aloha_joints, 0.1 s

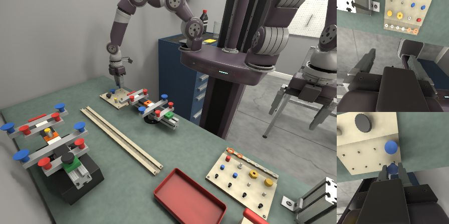R joints 41 42 30 81 0 27 -42, 380 -467 48, 0 0 -100, 1 -100 0, 29. L joints 35 5 27 112 0 36 -34, 320 369 219, 0 1 -100, 0 -100 -1, 94. Torso joints 741. Base. Camera 837 317 501, -61 -51 -61, -66 75 3
[0.607, 0.081, 0.469, 1.953, -0.008, 0.632, -0.602, 1.00, 0.717, 0.735, 0.524, 1.411, 0.002, 0.469, -0.728, 0.31, 0.741, 0.000, 0.000, 0.000]

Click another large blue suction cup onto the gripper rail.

[0.608, 0.082, 0.469, 1.953, -0.007, 0.632, -0.603, 1.00, 0.676, 0.624, 0.543, 1.507, 0.002, 0.467, -0.687, 0.00, 0.741, 0.000, 0.000, 0.000]
